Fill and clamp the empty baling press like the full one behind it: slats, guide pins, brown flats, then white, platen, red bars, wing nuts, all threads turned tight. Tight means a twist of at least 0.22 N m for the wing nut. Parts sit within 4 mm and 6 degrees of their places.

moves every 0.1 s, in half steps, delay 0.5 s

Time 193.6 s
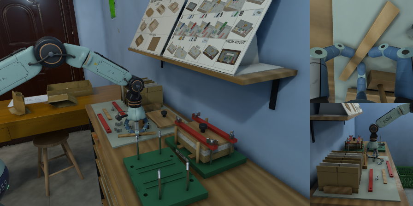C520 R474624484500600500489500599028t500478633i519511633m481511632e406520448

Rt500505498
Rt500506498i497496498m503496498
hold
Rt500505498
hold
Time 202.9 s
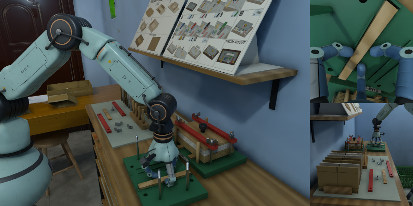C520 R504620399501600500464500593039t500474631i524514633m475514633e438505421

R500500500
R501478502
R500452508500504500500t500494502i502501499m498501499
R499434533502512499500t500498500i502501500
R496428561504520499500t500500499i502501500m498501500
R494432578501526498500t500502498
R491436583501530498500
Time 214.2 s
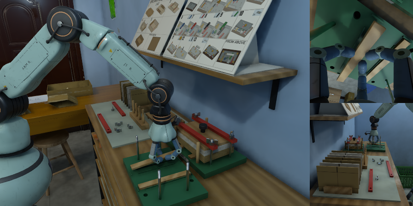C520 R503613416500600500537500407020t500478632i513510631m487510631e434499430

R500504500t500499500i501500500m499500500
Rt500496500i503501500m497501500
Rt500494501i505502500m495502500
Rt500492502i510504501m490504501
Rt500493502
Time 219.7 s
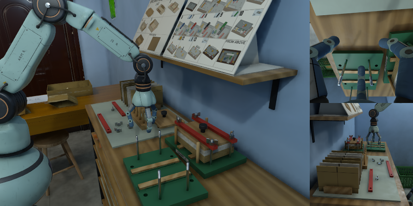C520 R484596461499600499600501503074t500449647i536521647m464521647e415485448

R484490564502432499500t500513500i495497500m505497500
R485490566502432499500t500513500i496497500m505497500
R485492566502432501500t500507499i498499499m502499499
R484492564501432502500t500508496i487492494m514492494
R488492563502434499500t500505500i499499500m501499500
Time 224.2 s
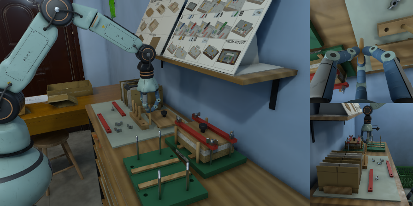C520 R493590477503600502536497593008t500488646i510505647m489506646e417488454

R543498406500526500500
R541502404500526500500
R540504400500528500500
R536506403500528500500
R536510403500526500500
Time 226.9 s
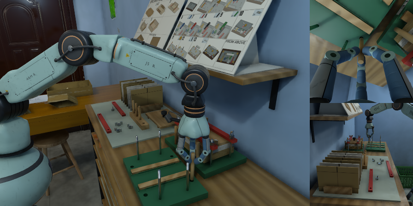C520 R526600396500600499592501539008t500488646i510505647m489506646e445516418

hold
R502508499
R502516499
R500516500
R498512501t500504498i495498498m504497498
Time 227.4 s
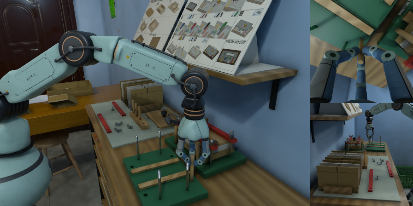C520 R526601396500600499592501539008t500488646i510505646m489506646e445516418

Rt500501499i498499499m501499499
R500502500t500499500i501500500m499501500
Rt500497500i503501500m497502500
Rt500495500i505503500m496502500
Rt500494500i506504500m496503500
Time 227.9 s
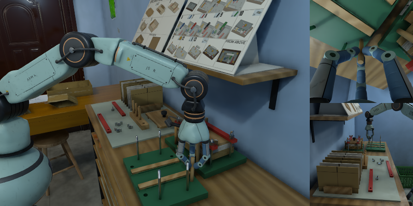C520 R526604396500600499592501539008t500488646i510505646m489506646e446517418

Rt500496500
hold
Ri501501500
hold
hold
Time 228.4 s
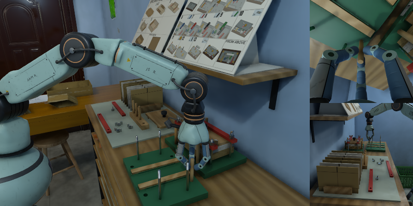C520 R526604396500600499592501539016t500483646i513507646m485508646e446517418

hold
hold
R500472500
R497446505500496500500
R485438531501482498500
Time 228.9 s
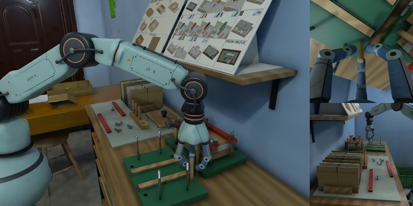C520 R526604396500600499592501539023t500481646i517510646m483509646e446517418

R473446563503468497500
R464460584501456498500
R461472595501450498500
R460482600501448498500
R460484600502448499500
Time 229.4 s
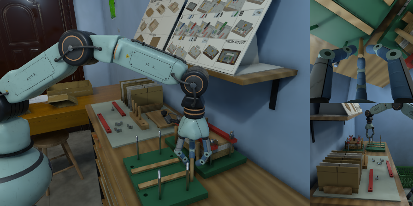C520 R525595399501600499589500545023t500481646i517510646m483510646e443511420

R460486598501448502500
R460490600501446502500
R458494600500446500500
R456496599498448501500
R454500599499446502500
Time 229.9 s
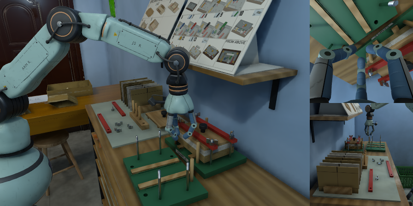C520 R516588422503600501564497577023t500481646i517510646m483510646e431496433

R455504597501446502500
R455504595501448502500
R451506596501448502500
R450506598501446502500
R451508596501446502500
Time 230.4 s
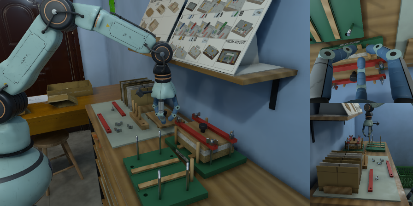C520 R504586450502600501518499598023t500481646i517510646m483510646e422489445

R451508596501448502500
R450508594501448502500
R449508596500446500500
R452508591500450500500
R460506575500458500500
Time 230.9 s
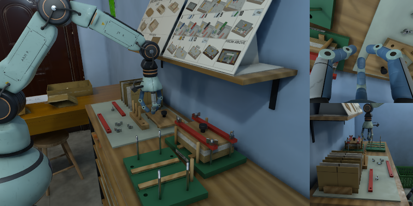C520 R491587477501600501467500594023t500481646i517510646m483510646e415487455

R471506555501468502500
R485504529502484501500
hold
R500500500500500500500
hold
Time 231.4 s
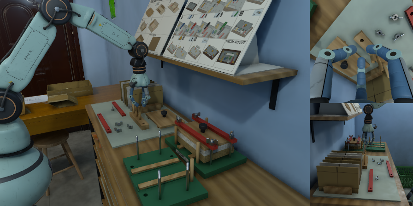C520 R478590502500600500427501568023t500481646i517510646m483510646e411487464

R500500500
R501502502
R502512516
R506526530
R506540530
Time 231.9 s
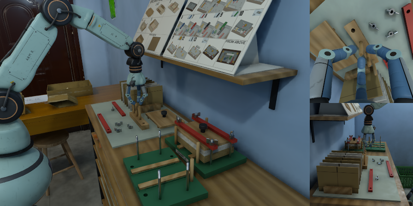C520 R475590508500600500420500560023t500481646i517510646m483510646e411487465

R503548520
R500546508
R501542502
R500524500
hold
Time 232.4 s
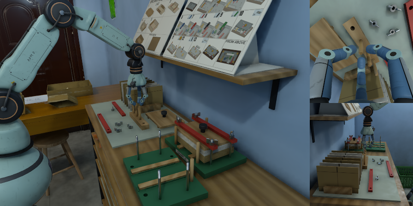C520 R476594512500600500420500560023t500481646i517510646m483510646e414491469

hold
Rt500504500i496498500m504498500
hold
Rt500504500i496498500m504498500
Rt500504500i496498500m504498500
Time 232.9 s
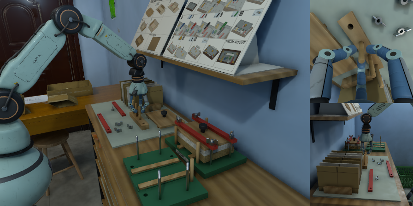C520 R476604514500600500420500560023t500481646i517510646m483510646e416495471

Rt500504500i496498500m504498500
Rt500504500i496498500m504498500
Rt500502500i498499500m502499500
Rt500502499i496497498m504497498
Rt500504497i493496495m507496495
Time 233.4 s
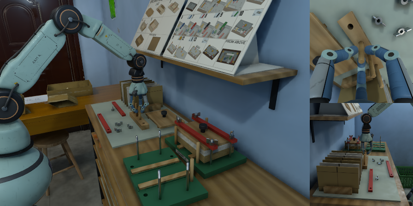C520 R476604514500600500420500560013t500485646i513507647m488507646e416495471

hold
Ri494497496m506497496
Ri494497497
Rm505497497
R500496500
R500476500
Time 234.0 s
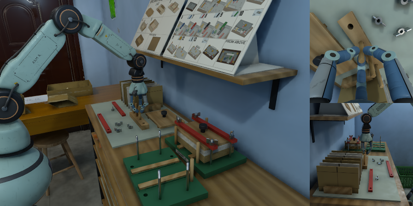C520 R476604514500600500420500560008t500488646i510506646m490506646e416495471

R501454496
R505448474500506500500
R511454447501512502500
R516466421501518502500
R519474402501524502500
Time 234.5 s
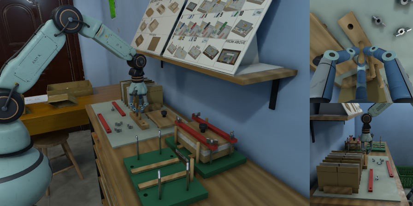C520 R476602514500600500420500560008t500488646i510506646m490506646e416494471

R520482395498524501500
R521488393498524501500
R521490393498524501500
R521492391500526500500
R519496392500526500500
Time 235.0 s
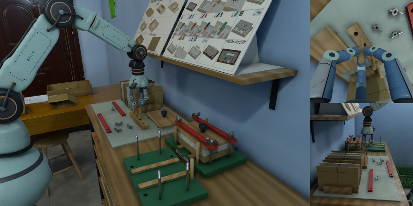C520 R479591497499600501428499570008t500488646i510506646m490506646e412487461

R519496392498524501500
R519496392498524501500
R517498394498524501500
R517500392498526499500
R514500391498526499500
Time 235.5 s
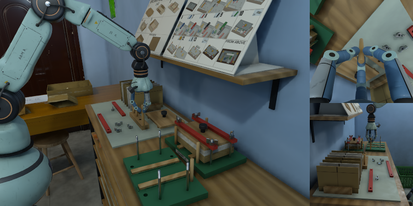C520 R485588467499600501447498585008t500488646i510506646m490506646e412483450

R511502394500524500500
R509506392500524500500
R506508391498524499500
R504510391498524499500
R500514392498526501500
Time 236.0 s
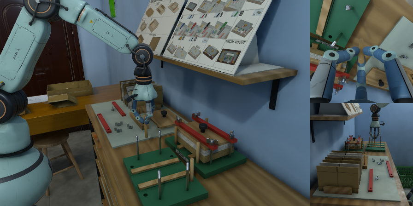C520 R489588440499600501466499594008t500488646i510506646m490506646e414482440

R498518393498526501500
R498522393498524501500
R498524399498522499500
R498522416498518499500
R499518440498514501500
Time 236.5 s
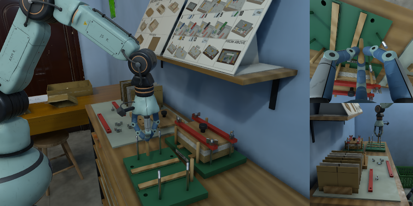C520 R490590410500600501489499599008t500488646i510506646m490506646e418485429

R498510469
hold
hold
hold
R502510501499500502500
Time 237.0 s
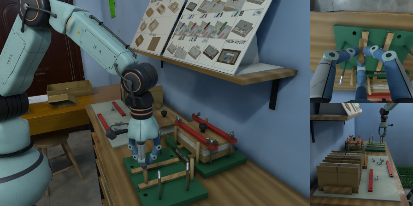C520 R490595384500600501509499600008t500488646i510506646m490506646e423490417

R504516501497500505500
R502516501
R500512500
R498508501
R500508500
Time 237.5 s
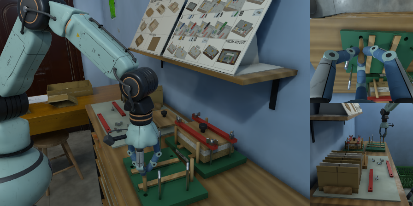C520 R489596382499600500511500599008t500488646i510506646m490506646e424491416

R500508500
hold
R500502500
Rt500505498i495496497m505497498
hold
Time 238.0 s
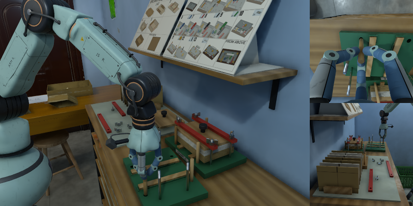C520 R490600382497600499511501599008t500488646i510506646m490506646e426492416

hold
R500508500
R500516500
R500516500
R500512500t500503499i496497498m504497498
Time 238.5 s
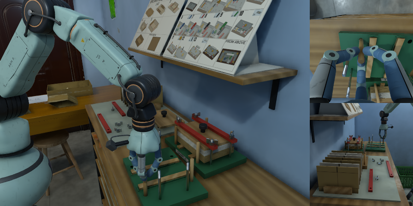C520 R490601382498600499511501599008t500488646i510506646m490506646e426492416

Rt500501499i499499499m501499499
Rt500499500i501501500m499501500
Rt500497500i503502500m497502500
R500500500t500495500i504502500m496503500
hold
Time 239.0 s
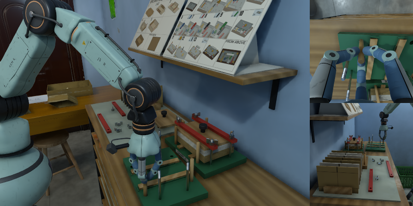C520 R490604382497600499511501599008t500488646i510506646m490506646e427494415

Ri503502500m497502500
Rt500498500m497501500
Rt500499501
Ri501501501
hold
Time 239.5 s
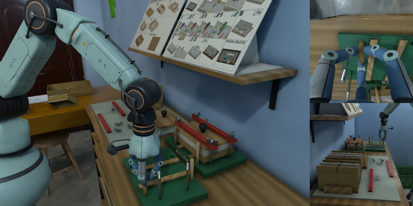C520 R490604382497600499511501599016t500483646i514508646m486508646e427494415

hold
hold
hold
R500474500t500499500
R499448504i501500500
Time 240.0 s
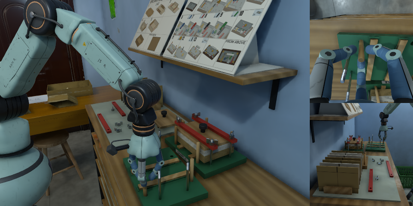C520 R490604382498600499511501599022t500481647i516509646m483509646e427494415

R496440530501494502500
R493442558501488502500
R489456582501482502500
R486470597501478502500
R486480601501478502500
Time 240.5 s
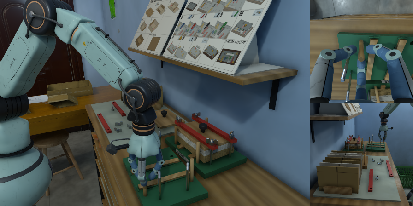C520 R490599382498600499511501599023t500480647i517510647m483509646e425491416

R486484601501478504500
R486486601501476504500
R486488601501476502500
R486492603502478501500
R486496603502478501500
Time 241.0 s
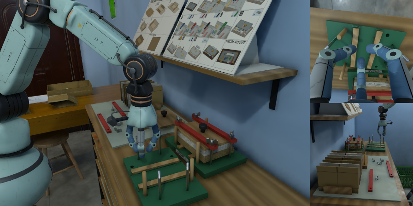C520 R487588404497600498494502600024t500480647i518510647m483509646e416484428

R486500603502478501500
R486500603502478499500
R486502601502478499500
R486506601502478499500
R486506601504476499500
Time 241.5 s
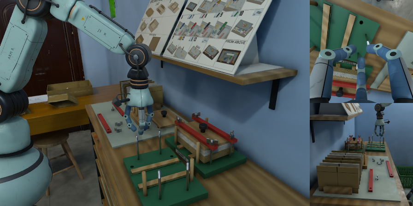C520 R483585430495600497475501597024t500480647i518510647m483509646e410480439

R484506604504476499500
R484506602504478499500
R484508604502478499500
R486508601502478499500
R484508602504478499500
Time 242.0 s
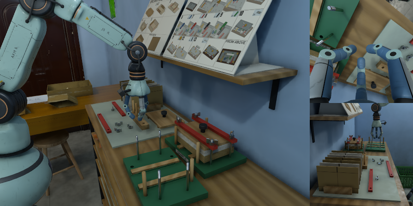C520 R479586461496600497452501588024t500480647i518510647m483509646e408480448

R484508602504478499500
R484508602504478499500
R484508602503478497500
R484508597503480497500
R488506580502484499500
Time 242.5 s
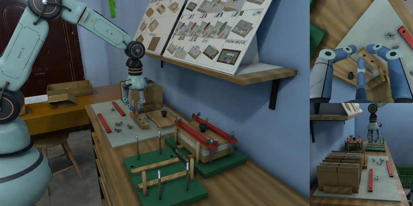C520 R475588489498600498435500576024t500480647i518510647m483509646e408483458

R492504556502488499500
R495502528
R498500509502498499500
hold
hold
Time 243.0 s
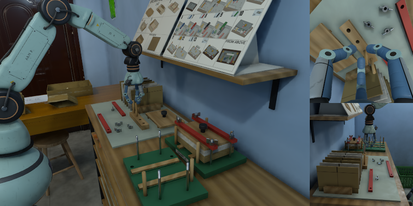C520 R471590514500600499422500563024t500480647i518510647m483509646e410488469

R502512514
R504526530
R503540528
R503548520
R500548508
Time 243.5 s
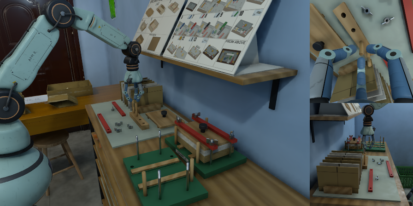C520 R470590519500600500420500560024t500480647i518510647m483509646e410489470

R499540502
R500522500
hold
R500500500
Rt500506500i495497500m504498501
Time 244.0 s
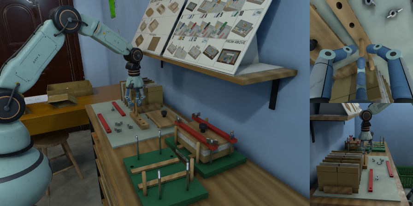C520 R471602525500600500420500560024t500480647i518510647m483509646e414495476

hold
Rt500506500i495497500m504498500
Rt500506500i494497500m505497500
Rt500505500i494497500m505497500
Rt500506500i494497500m505497500
Rt500503498i495498497m504498497
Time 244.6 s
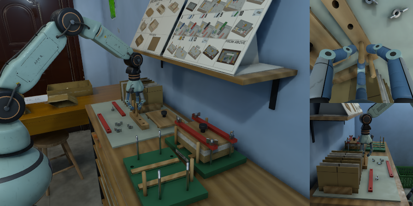C520 R471604525500600500420500560017t500484647i515508647m485508647e415496476

Rt500506496i491495494m508495494
hold
Ri492496495m508496496
hold
hold
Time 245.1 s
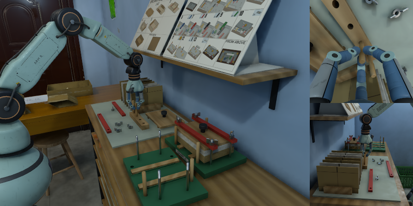C520 R471604525500600500420500560008t500489648i511506649m488507648e415496476

R500476500
R501452496
R509448479501500498500
R522454457
R533466431501500496500
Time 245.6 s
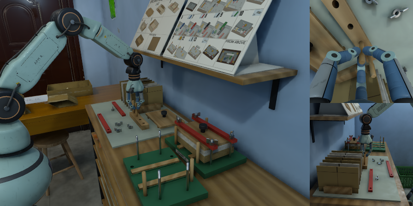C520 R471604525500600500420500560008t500490646i510506647m488506647e415496476

R543474414503500495500
R546480409501500496500
R548484407501500496500
R550488406
R550490406501500498500
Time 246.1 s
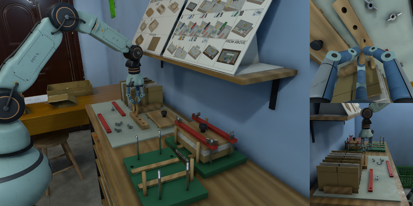C520 R475592516502600501420501560008t500490646i510506647m488506647e412490469

R550492406501500496500
R548494407
R546496407
R548500407499500498500
R546504407t500505498i493495496
